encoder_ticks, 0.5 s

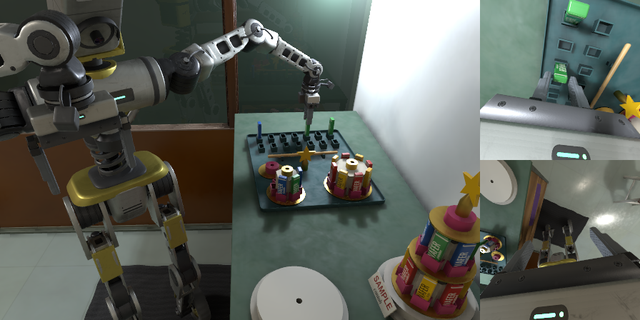R joints 126 32 -96 99 -58 98 -113, 389 -108 1220, 0 0 -100, 0 -100 0, 110. L joints 53 110 -110 55 -42 58 -13, 42 752 919, 0 0 -100, 86 -52 0, 35. Torso joints 470. Base. Camera 887 -159 1525, -69 47 -55, 57 82 -2
3482,2412,953,3171,1390,3166,767,110,2654,3303,802,2674,1569,2702,1896,35,470,0,0,2048

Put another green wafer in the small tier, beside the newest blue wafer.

3482,2412,953,3171,1390,3166,767,110,2660,3295,787,2670,1576,2694,1893,23,470,0,0,2048
